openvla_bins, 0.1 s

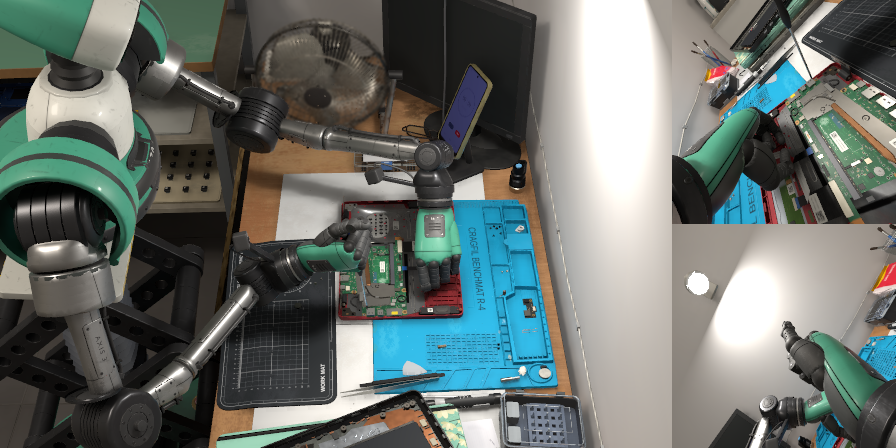R 53 -28 1527, 61 -77 18, 65 35 -68, 0, tips 54 100 77, 23 46 57, 5 44 53, -12 42 49, -29 40 46. L 156 99 1698, 5 72 69, 3 -69 72, 1, tips 18 -35 106, 18 -59 108, 7 -44 74, -10 -40 65, -21 -39 59. Base. Camera 1246, -6 -73 -68

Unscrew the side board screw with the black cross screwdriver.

132 131 125 130 148 147 0 128 128 128 128 128 128 128 130 128 128 128 128 127 128 127 128 128 128 128 128 128 6 128 128 128 128 128 128 128 128 128 128 128 128 128 128 128 128 128 128
